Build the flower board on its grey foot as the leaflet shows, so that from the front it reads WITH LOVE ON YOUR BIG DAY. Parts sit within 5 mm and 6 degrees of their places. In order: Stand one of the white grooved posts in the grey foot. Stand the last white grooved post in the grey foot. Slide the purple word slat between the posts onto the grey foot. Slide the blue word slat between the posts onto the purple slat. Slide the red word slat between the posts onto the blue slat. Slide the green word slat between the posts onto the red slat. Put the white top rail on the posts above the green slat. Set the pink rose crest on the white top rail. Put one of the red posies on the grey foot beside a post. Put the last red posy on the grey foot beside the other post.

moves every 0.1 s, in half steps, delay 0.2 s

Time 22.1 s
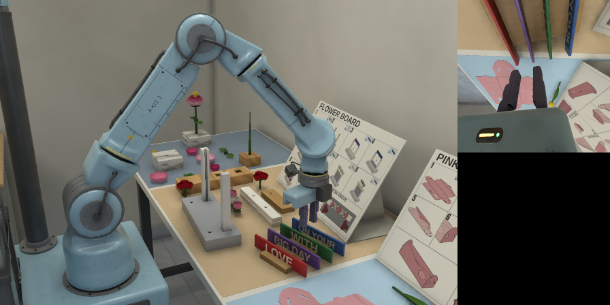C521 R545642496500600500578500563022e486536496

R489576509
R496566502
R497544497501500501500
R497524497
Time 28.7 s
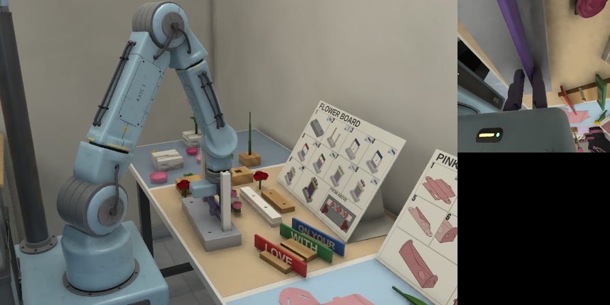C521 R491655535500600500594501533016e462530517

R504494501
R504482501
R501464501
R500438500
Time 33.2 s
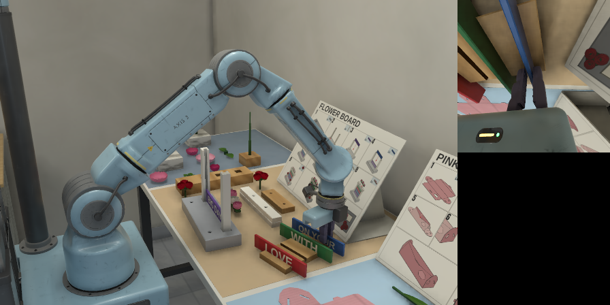C521 R559662511499600500578501563005e501554505

hold
R500490500
R500472500
R496450502
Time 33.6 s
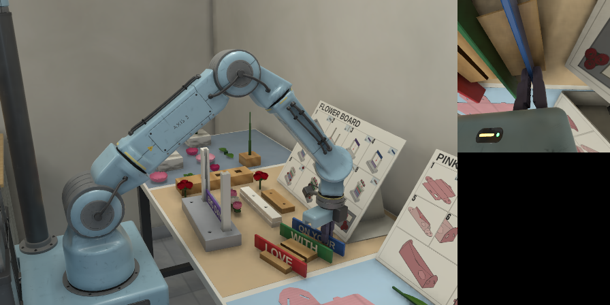C521 R559661511499600500578501563005e501553505

R489430503500502500500
R472420510500504500500
R451420518500508500500
R436426523500510500500
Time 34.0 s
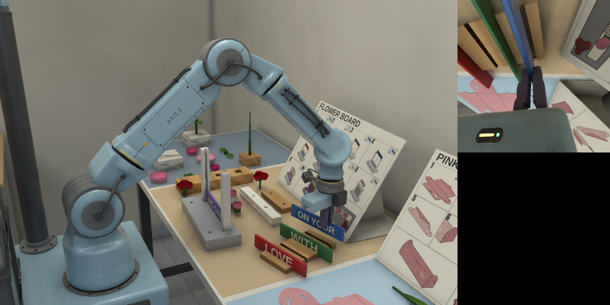C521 R556647512500600500579500561005e493545505

R428430526500510500500
R425434526500510500500
R421438528499512501500
R419442529499512501500
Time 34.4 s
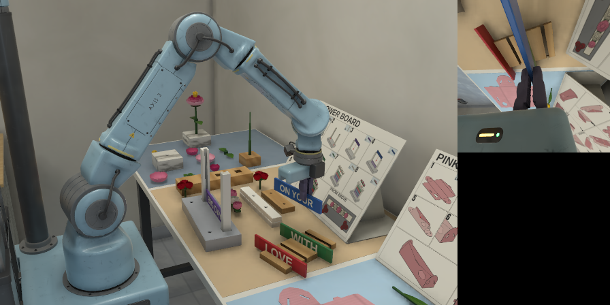C521 R541631518500600500583500555005e476532505

R419444529500512500500
R418446528500512500500
R414448530501512501500
R414450532501512501500
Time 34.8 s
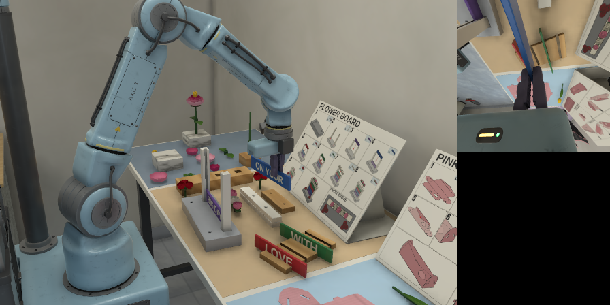C521 R523619524500600500588500547005e459523501

R411454532500512500500
R412462531500512500500
R412470531499514501500
R423486528499512501500
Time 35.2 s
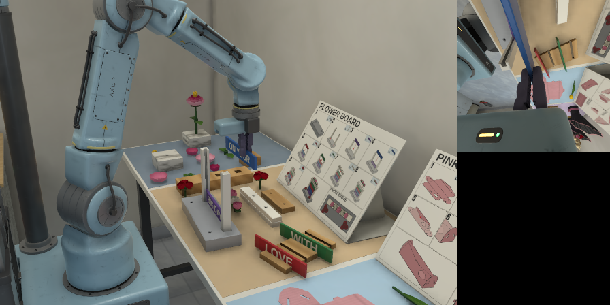C521 R504609531500600500592500539005e443517493

R444510522501508501500
R471524511
R489522503
R497514500500500500500
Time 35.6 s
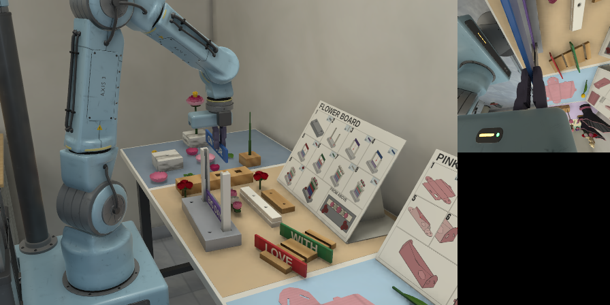C521 R491610535500600500594500533005e438516490

hold
hold
hold
R501510501
R501520501
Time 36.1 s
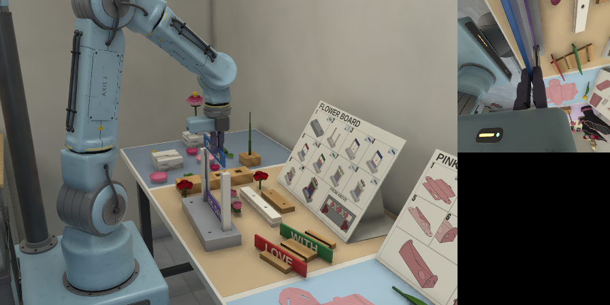C521 R491611535500600500595500533005e439516491

R501526501
R500530500
R500548500
R500570500
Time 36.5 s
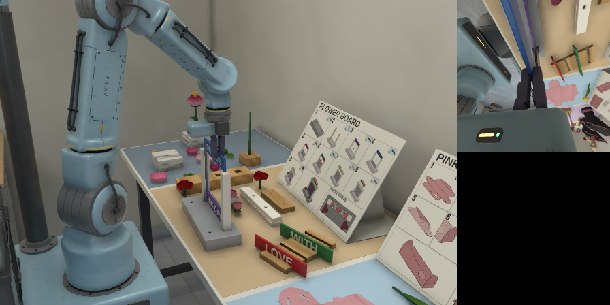C521 R491616535500600500595500533005e441517494

R500582500
R501588499
R500582500
R500570500
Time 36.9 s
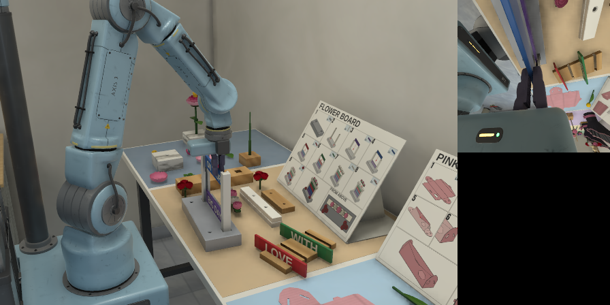C521 R491631535500600500595500533005e448521504

R499546499
R500524500
R500510500
hold
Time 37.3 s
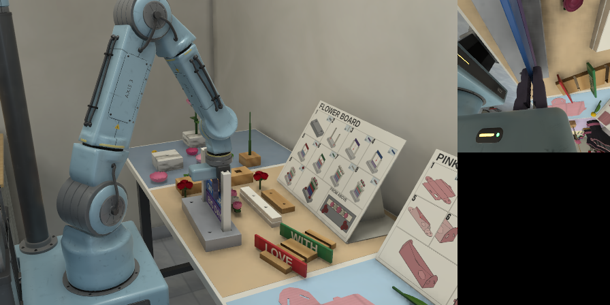C521 R491645535500600500595500533005e455525511

hold
R500500500
hold
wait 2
R500500500500500500510
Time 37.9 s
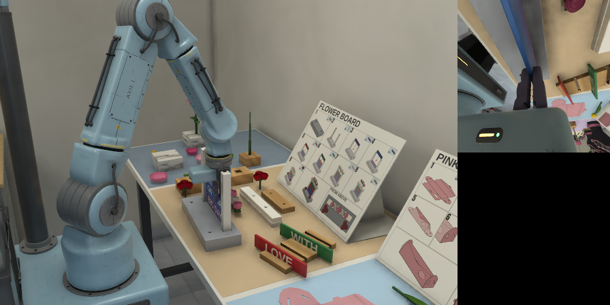C521 R491645535500600500595500533005e455525511

hold
hold
hold
hold
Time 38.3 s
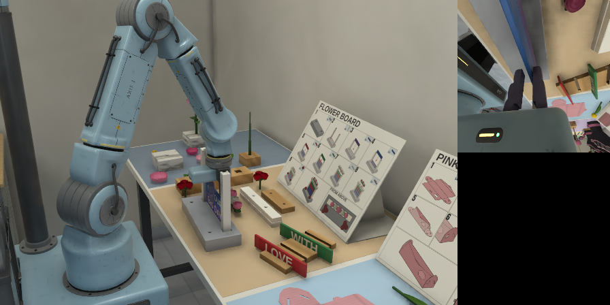C521 R491645535500600500595500533016e455525511

R504498501
R506496503
R504484501
R501466501
R500440500
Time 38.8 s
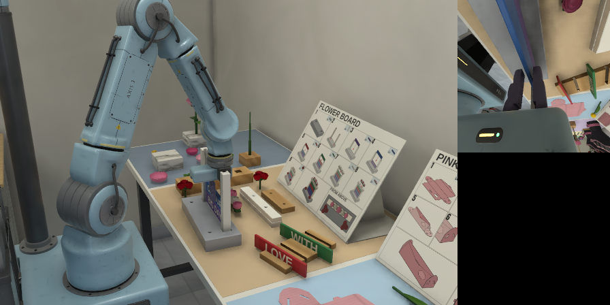C521 R492643535500600500595500533016e454524511

R500418500
R507408493
R518406484500498500506
R534420466500492500500
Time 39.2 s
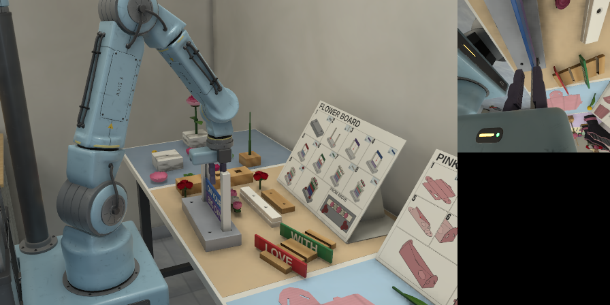C521 R492627535500600500594500533016e445519500

R547436448500488500500
R561462436499486499500
R566484430497486500500
R569504427499486501500
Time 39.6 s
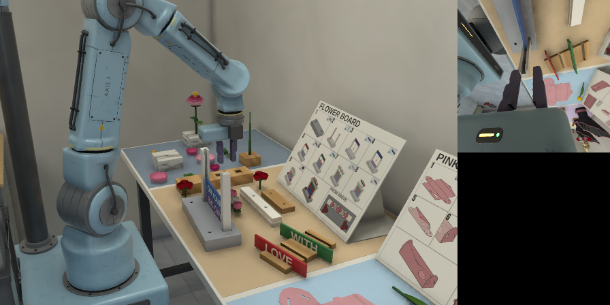C521 R502613525500600500592500540022e443517491

R569516427500486500500
R566528428500486500500
R566534430500486500500
R563542433499486499500
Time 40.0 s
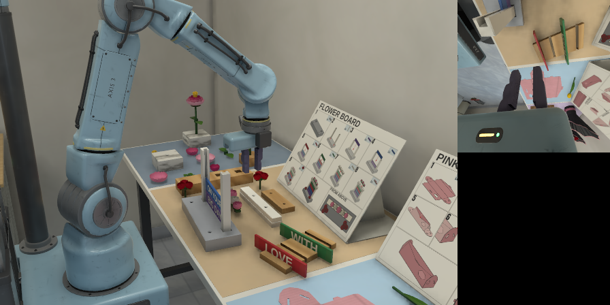C521 R517616509499600500587500550022e452519492

R561548436499486499500
R557554441500486500500
R551562444500488500500
R539562457500492500500
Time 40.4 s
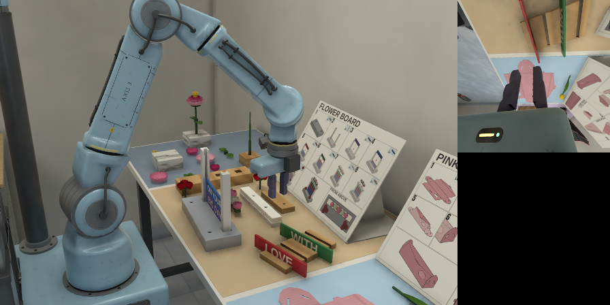C521 R531626495499600500581501559022e467524494

R524556476500496500500
R511540488499498499500
R503524497
R499510501
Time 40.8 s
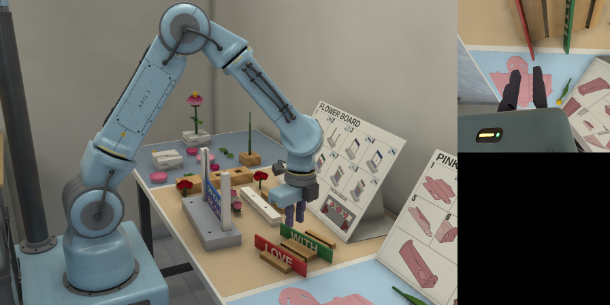C521 R537638488499600500578501562022e478530494

hold
R500500500
hold
R500502500
R496514502
R490532505500500500493
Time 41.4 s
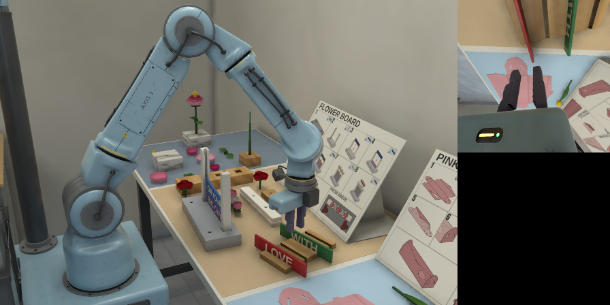C521 R537639488500600500578501562022e479531494

R486554509
R485572511
R488574508
R493566502
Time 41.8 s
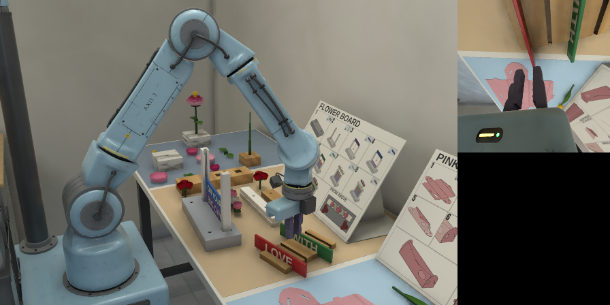C521 R534648490500600499578501562015e485535496

R497546497
R499528499
R497510500
R499504499
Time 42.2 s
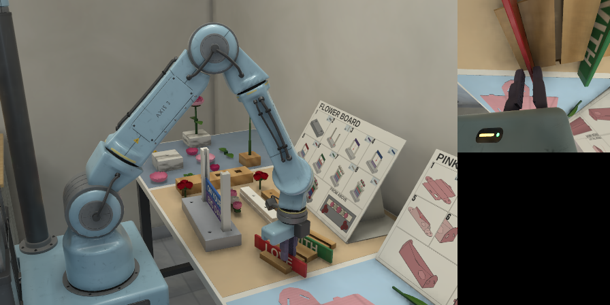C521 R533661490500600499578501562015e491540496

hold
R500500500
R500500500500500500485
hold
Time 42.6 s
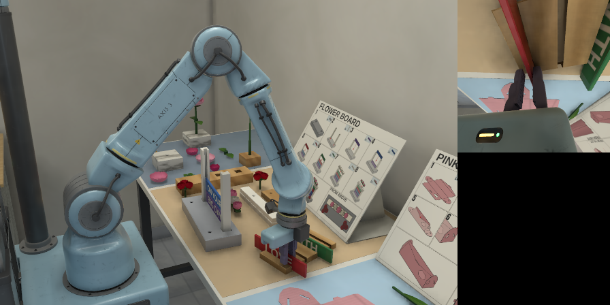C521 R533662490500600499578501562015e492541496

hold
hold
R500498500
R500484500
